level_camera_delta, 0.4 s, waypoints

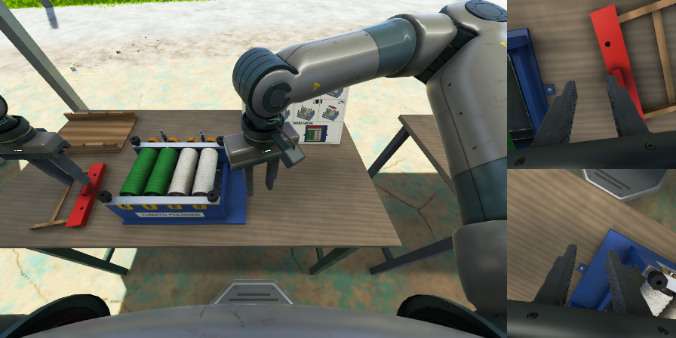R 15 388 245, 0 100 0, -94 0 -34, 40. L -520 455 310, 1 100 -1, -100 1 -1, 40. Base. Head 0 52. Camera 571, 0 79 61, 100 0 0

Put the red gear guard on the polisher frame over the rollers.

R500500500 L452552525501479502500 B500500500 E501500
